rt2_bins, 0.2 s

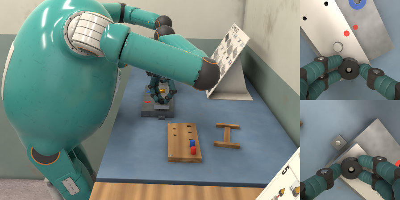R 313 -17 68, 0 2 -100, -58 82 2, 21, tips 0 -19 145, 12 19 147, -12 18 146. L 378 244 68, 0 0 -100, -67 74 -1, 21, tips 0 20 145, 12 -18 146, -12 -18 147. Base. Camera -16 -1275 533, 21 92 -34, 98 -21 2

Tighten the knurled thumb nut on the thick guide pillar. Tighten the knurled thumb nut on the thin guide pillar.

0 127 128 129 127 127 148 210 128 122 130 128 134 130 128 133 129 128 128 128 128 128 146 208 128 135 130 128 123 129 128 123 129 128 128 128
